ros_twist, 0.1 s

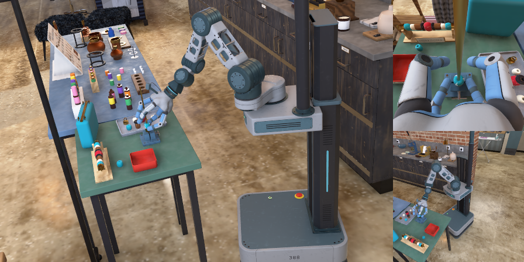R 613 49 97, 74 22 -63, -23 -80 -55, 59, tips 0 -39 158, 39 0 157, 0 39 158, -39 0 158. Base. Camera 173 1872 1013, 10 -87 -47, -99 -5 -12

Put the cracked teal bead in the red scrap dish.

twist: {linear: {x: 0.003, y: -0.001, z: -0.005}, angular: {x: 0.00, y: 0.00, z: 0.00}}
gripper: {position: 0.056}
thumb: {thumb_x: 0.000, thumb_y: 0.061, thumb_z: 0.001}
index: {index_x: -0.062, index_y: 0.000, index_z: 0.001}
middle: {middle_x: 0.000, middle_y: -0.065, middle_z: 0.000}
ring: {ring_x: 0.064, ring_y: 0.000, ring_z: 0.000}
cmd_vel: {linear: {x: 0.000, y: 0.000}, angular: {z: 0.00}}
